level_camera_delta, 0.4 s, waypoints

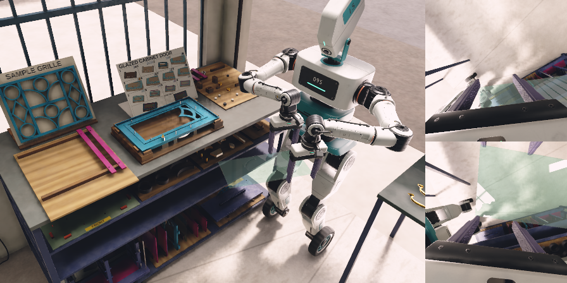R 345 995 1241, 2 100 -2, -97 2 -26, 95. L 395 990 1059, 1 100 3, -97 1 -26, 95. Base. Camera 1123, 3 61 79, 100 -4 0

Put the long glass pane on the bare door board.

R506495486493498500501 L494499518506504502499 B559500500
